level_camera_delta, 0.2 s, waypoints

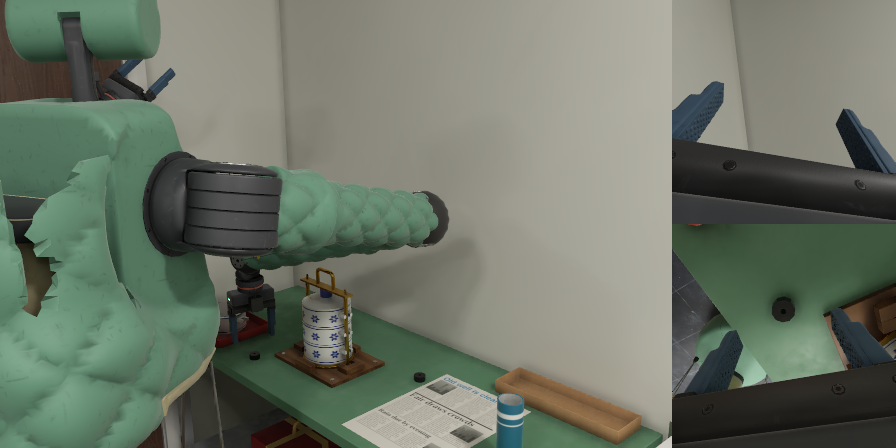R -234 753 1708, 0 100 0, 89 0 45, 86. L -443 87 1805, 65 -60 47, 73 32 -60, 110. Camera 819, -1 27 96, 100 3 0

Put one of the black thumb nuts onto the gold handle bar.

R499519500500500500460 L500500500500500500500
